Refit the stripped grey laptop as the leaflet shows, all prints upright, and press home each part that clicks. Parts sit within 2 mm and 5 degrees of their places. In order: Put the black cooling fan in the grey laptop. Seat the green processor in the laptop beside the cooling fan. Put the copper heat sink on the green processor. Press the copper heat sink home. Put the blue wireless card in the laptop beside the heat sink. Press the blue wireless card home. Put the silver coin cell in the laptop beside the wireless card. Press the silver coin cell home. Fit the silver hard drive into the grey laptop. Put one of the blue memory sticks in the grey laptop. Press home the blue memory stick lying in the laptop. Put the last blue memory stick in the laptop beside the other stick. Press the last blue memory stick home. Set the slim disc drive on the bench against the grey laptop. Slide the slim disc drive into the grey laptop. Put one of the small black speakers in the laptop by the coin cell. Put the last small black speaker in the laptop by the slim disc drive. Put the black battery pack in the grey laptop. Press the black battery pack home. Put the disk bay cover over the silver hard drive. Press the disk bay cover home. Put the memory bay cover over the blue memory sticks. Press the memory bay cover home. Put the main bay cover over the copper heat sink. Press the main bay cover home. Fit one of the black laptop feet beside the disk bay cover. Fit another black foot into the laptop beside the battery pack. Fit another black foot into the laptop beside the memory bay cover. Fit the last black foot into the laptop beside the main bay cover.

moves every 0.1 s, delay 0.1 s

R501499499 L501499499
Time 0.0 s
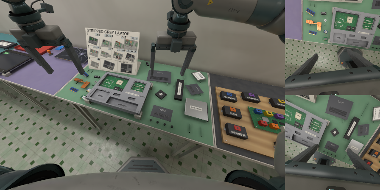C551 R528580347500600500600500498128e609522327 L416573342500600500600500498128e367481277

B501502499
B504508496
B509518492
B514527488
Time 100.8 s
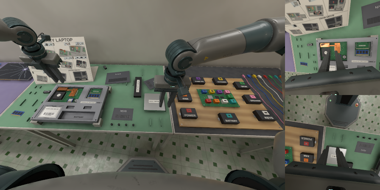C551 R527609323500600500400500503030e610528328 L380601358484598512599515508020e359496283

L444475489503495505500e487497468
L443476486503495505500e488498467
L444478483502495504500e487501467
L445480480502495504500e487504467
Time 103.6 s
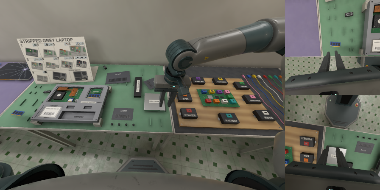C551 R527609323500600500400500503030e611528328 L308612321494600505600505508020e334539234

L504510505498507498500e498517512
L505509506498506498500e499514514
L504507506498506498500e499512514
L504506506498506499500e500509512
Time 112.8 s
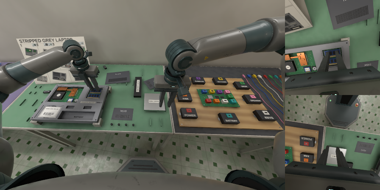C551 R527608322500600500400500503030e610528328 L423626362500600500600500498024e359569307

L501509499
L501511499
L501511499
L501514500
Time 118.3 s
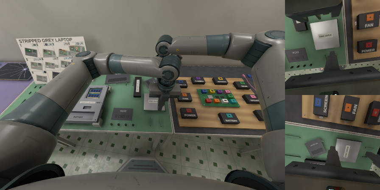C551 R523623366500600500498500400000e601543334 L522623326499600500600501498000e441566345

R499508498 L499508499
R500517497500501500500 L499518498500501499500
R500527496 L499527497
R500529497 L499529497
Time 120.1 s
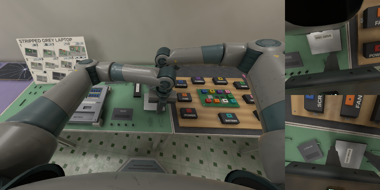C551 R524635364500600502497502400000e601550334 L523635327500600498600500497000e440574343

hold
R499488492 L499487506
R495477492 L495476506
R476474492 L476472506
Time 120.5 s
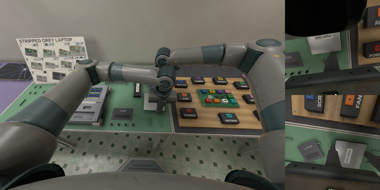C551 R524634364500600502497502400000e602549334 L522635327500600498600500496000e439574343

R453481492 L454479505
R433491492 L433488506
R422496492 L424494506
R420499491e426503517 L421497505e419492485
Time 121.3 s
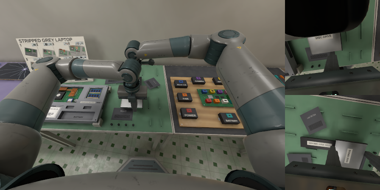C551 R487627364501600502496502400000e568546343 L485627327501600498600499496000e401569337

R445504491 L447502505
R464510491 L466508505502499501500
R481513491 L482511505
R493512491 L495510505
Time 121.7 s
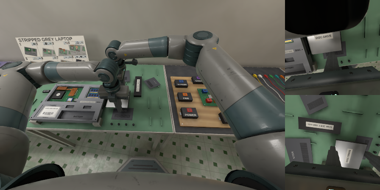C551 R468627364501600502497502400000e550547343 L467628327501600498600499497000e383567327

hold
hold
hold
hold
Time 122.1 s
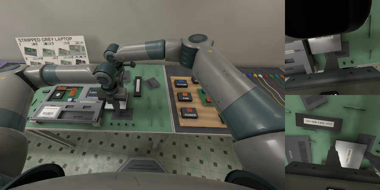C551 R466631364500600502497502400000e548549342 L465631326500600497600500497000e381569326

hold
R499500492
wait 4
R496498491497499500500 L498497505
R494498491 L496496505
R491498491 L493496505503499499500
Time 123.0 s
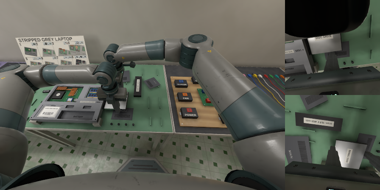C551 R465631364500600502497502400000e547549342 L464631326500600497600500497000e381569326

R490499491 L492496505
R489499491 L491497505
R490499492 L492498506
R492499492 L494498506
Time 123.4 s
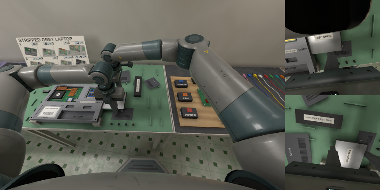C551 R463630363500600502497502400000e545549342 L461630326501600497600499498000e377569323

hold
hold
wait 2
R490500491 L492498506
R481500492 L482498506
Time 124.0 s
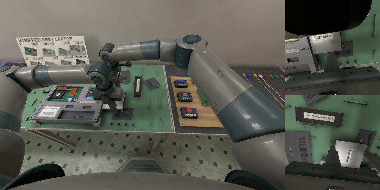C551 R461630364500600502497502400000e543549342 L460630326501600497600499498000e376569322

R471500492 L473498506
R468499492 L470497506
R471499492498499500500 L473497506
R477499493 L478498505
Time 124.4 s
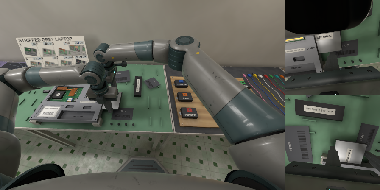C551 R454630364500600501497501400000e535550340 L453630327501600497600499498000e369568317

R485500497 L487498500
R492499502 L494497495
R498496503 L499495494
R500492502 L500492495
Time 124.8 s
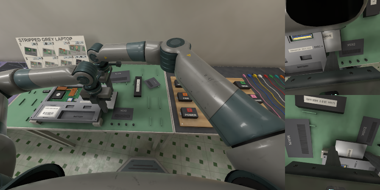C551 R448630364500600501498501400000e528551338 L447630327501600499600499498000e364567312

R501490497 L500490500
R501489494 L500487504
R501492494 L497480505
R502494495 L490473503
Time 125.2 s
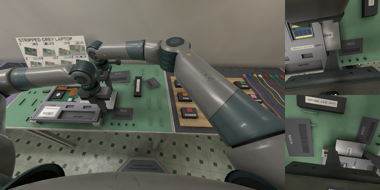C551 R448628364500600500498500400000e528550338 L447627326501600500600499498000e363565312

R506490492 L470470502
R513485484 L450472503
R525484471 L433478504
R535489459 L426483504
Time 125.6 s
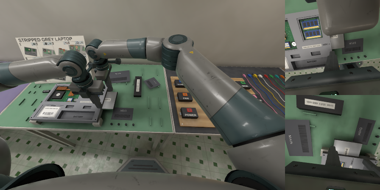C551 R449625361500600500498500400000e531548339 L438619328501600500600499498000e357559305

R539496456 L423486505
R535502460500501500500 L423488505500501501500
R525509473 L422488505
R514514484 L422488505
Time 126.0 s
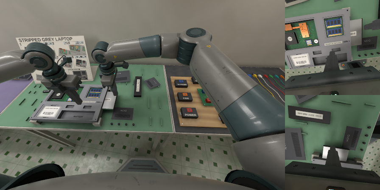C551 R459622350500600501498501400000e545544342 L416614329501600500600499498000e343555282

R507516494 L423488505501500501500
R504515497 L426489505
R502513499 L434490504
R499512499 L444491503
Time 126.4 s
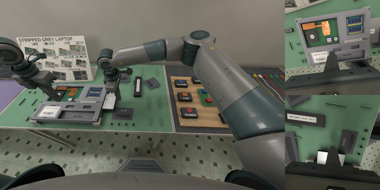C551 R464628345500600500497500400000e548547343 L387610332501600500600499497000e336552263

R489509499 L458493502
R480505500 L471494501
R471501500 L484496501
R467499500
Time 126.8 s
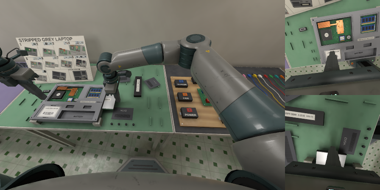C551 R461631345500600500497500400000e545549342 L370608333501600500600499497000e335550256

R467498500
R469498500
R476499500
R482499499
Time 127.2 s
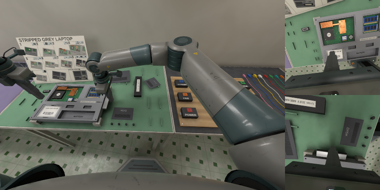C551 R450631346501600500497500400000e534550340 L368607333501600500600499497000e335550255

R488499499
R490499499
R494499499
R494499499
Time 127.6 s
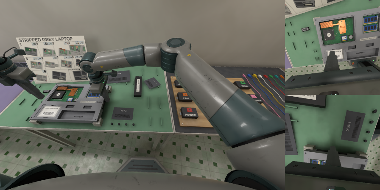C551 R445631346501600500497500400000e529551339 L368607333500600500600500497000e335550255

hold
L499500499
hold
hold
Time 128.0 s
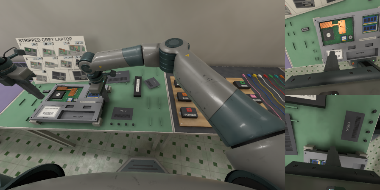C551 R445631346502600500497500400000e527551338 L368607333500600500600500497000e334550255

R499499499 L500499499500500500540
R504497499 L499499500500500500540
R514492498 L492502507500500500540
R525486496 L484504515500499500522
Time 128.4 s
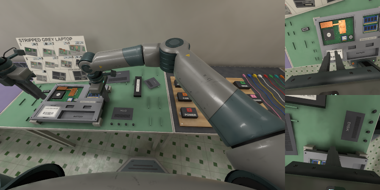C551 R445631346501600500497500400000e528551339 L368607333500600500600500497034e334550255

R545481494 L473508528501498500500
R560480492 L463510538501497501500e504503525
R571482491 L455513545500497501500e506504532
R576484490 L451515548500497501500
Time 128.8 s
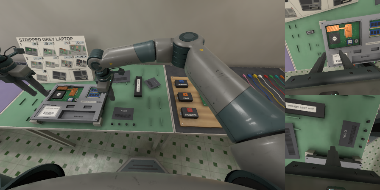C551 R457626344500600501497501400000e542547342 L360610341501600500600499499056e336551260

R578486490 L451516547501496501500
R578486489 L452516545501496501500
R579486489e573488492 L458514539501496501500
R579485489e575487487 L465513533
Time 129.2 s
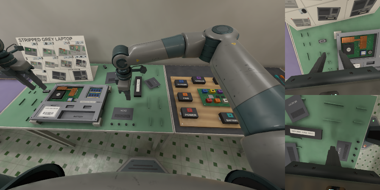C551 R482621341499600501497501400000e567542343 L344616357501600500600499503056e339553272

R579486489e576487482 L475511523
R579486488 L484510515501499502500
R578486489 L491507507
R578486489 L497505503
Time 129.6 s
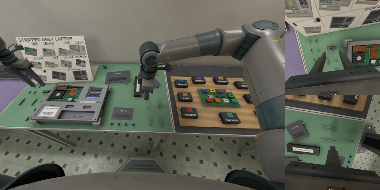C551 R508616338499600501497501400000e593538337 L334620366502600500600498505056e342555281

R579486489
R579486489e571495456
R577486490e569494451
R574487490
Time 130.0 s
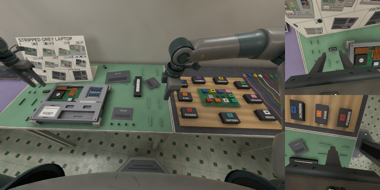C551 R534612335499600501497501400000e619536325 L332622367501600500600499506056e342556282

R565488491
R555490491
R541492494
R530495496
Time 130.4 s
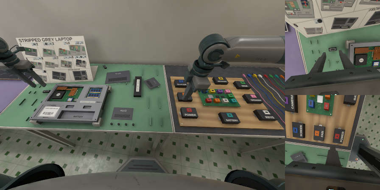C551 R556608332499600500497500400000e638536308 L332622367500600500600500506056e342556282

R517497498
hold
hold
R501499499
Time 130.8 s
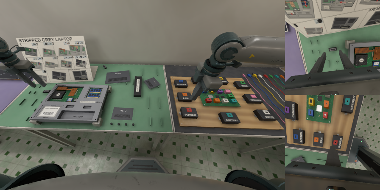C551 R564607332500600500497500400000e644537302 L332622367500600500600500506056e342556282

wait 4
R502500499 L502498499
hold
hold
L502498499
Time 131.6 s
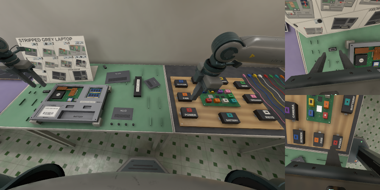C551 R564607332500600500497500400000e644537301 L333622367500600500600500506056e342556282

hold
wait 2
L501508500
L501519501
L501529501
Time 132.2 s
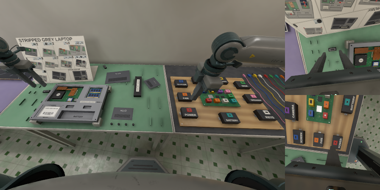C551 R564607332500600500497500400000e644537301 L333622367500600500600500506056e342556282

L501532501
L501528500
L501521499
L501511499
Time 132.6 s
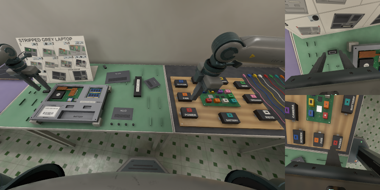C551 R564607332500600500497500400000e644537301 L333633368500600500600500506056e343559283

hold
hold
L501499499
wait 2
L501498499500500501475
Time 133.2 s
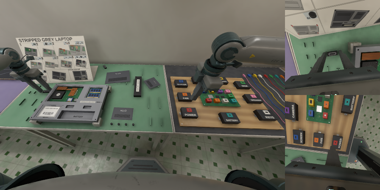C551 R564607332500600500497500400000e644537301 L333636368500600500600500506056e343561283

hold
hold
hold
hold
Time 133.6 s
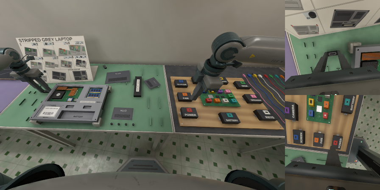C551 R564607332500600500497500400000e644537301 L333636368500600500600500506042e343561283

hold
L502485498
L506471496
L518455489e494483491
L532448481500501499500
L548455470500502499500
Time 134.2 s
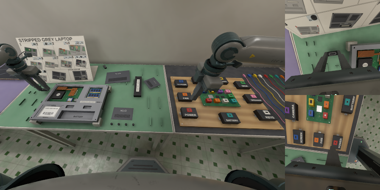C551 R564607332500600500497500400000e644537301 L334631367499600500600501506042e342558281

L560469462500503499500
L568485457499503499500
L572494456
L573498456499502499500
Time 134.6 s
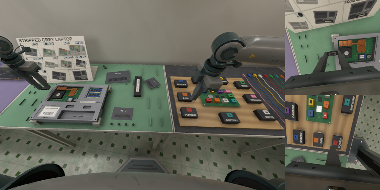C551 R564607332500600500497500400000e644537302 L349617358499600501600501503042e338554272

L573499455499502499500
L572499455499503499500
L570500456
L562503461499503498500
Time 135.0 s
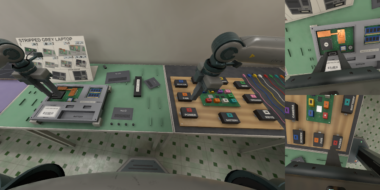C551 R564607332500600500497500400000e644537302 L376616342499600501600501501042e336553267

L552506468e503500510
L534511479
L519514488
L508512495
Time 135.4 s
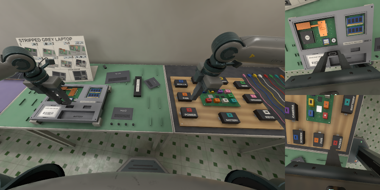C551 R564607332500600500497500400000e644537302 L394618331499600501600501498042e337554268

L503507497
hold
hold
hold
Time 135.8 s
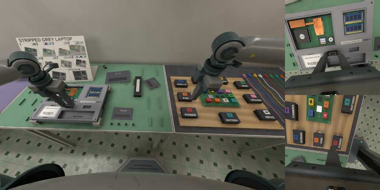C551 R564607332500600500497500400000e644537302 L396621330500600500600500498042e337554269

hold
hold
L500499500
L500500500
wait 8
L500499499500500501500
L499500499
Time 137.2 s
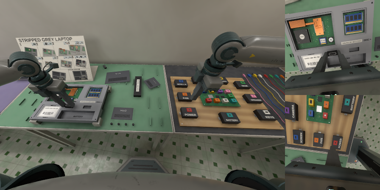C551 R564607332500600500497500400000e644537302 L396622330500600500600500498042e337554269

L499503499
L500507499
L500507499
L501505499
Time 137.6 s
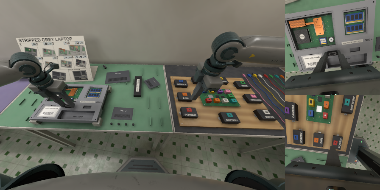C551 R564607332500600500497500400000e644537302 L395623330499600500600501498042e337555269

hold
hold
hold
L500499499500500500510
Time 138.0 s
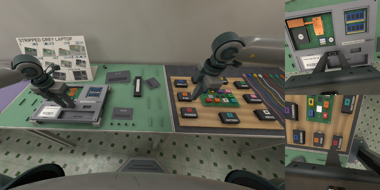C551 R564607332500600500497500400000e644537302 L396624330500600500600500498042e337555269

L500499500500500500505
hold
hold
L501498499
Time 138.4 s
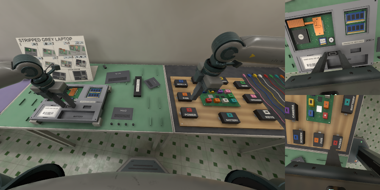C551 R564607332500600500497500400000e644537302 L396624330500600500600500498047e337555269

L501493499
L501488499
L500485499
L500487499
L500491499
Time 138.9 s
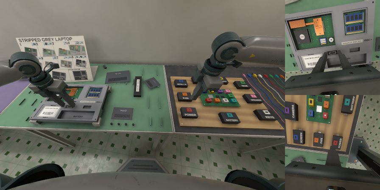C551 R564607332500600500497500400000e644537302 L396622330500600500600500498047e337554269

hold
hold
hold
L505499507499506501482
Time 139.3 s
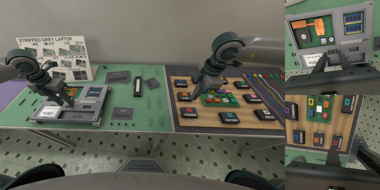C551 R564607332500600500497500400000e644537302 L396620330500600500600500498047e337554269

L509499517497513501500
L516498533495524501500
L521498545494532501500
L526498554494539502500
